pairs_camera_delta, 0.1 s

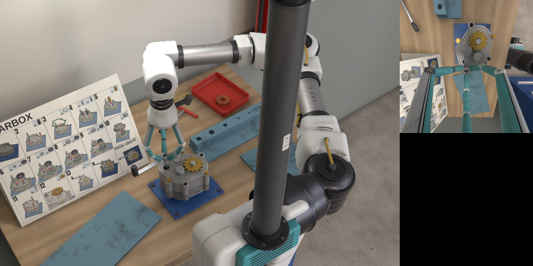R -98 61 1532, -1 68 73, 10 73 -67, 16, tips 0 -14 199, 12 8 199, -12 8 200. Base. Camera 1342, 1 -68 -74

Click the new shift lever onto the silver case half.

position x=+3 y=+1 z=+10 rotation rx=+0.4 ry=+0.5 rz=+0.2 grip=-2 thumb thumb_x=+0 thumb_y=+20 thumb_z=-8 index index_x=-27 index_y=-17 index_z=-13 middle middle_x=+27 middle_y=-16 middle_z=-13 | base forward=+0 left=+0 turn_left=+0.0
